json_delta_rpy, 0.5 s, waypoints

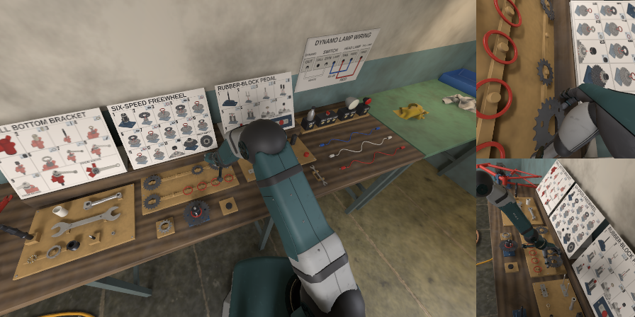R 603 345 45, 43 -21 -87, 38 92 -4, 96, tips 15 -4 125, 23 123 116, 5 106 125. Base. Camera 17 181 796, 64 7 -77, 10 -99 0

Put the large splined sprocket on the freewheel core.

{"arm": {"position": {"x": -161.3, "y": 24.0, "z": 64.1}, "rotation": {"roll": 0.0, "pitch": 1.5, "yaw": 10.8}, "grip": 0.92, "thumb": {"thumb_x": -0.3, "thumb_y": 4.4, "thumb_z": 0.6}, "index": {"index_x": -0.3, "index_y": -0.7, "index_z": 0.2}, "middle": {"middle_x": -0.6, "middle_y": -4.8, "middle_z": 0.5}}}
